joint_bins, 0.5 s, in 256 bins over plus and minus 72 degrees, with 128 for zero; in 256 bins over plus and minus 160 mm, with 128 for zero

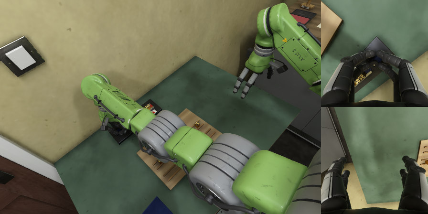R joints -2 -38 90 65 106 164 18, 421 -183 130, 0 0 -100, 0 100 0, 126, tips 18 -74 147, 18 74 147, -18 74 147, -18 -74 147. L joints 12 49 10 35 136 119 -4, 652 331 44, -6 4 -100, 67 75 -1, 1, tips 19 11 143, 18 -6 142, -18 -17 146, -18 17 146. Torso joints 741. Base. Camera 160 336 703, 56 -25 -79, -57 -81 -16

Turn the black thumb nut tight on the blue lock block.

128 128 128 128 128 128 128 255 128 128 128 128 128 128 128 128 128 128 128 128 128 124 137 121 136 114 24 1 128 128 128 128 128 128 128 128 128 128 128 128 128 128 128 128
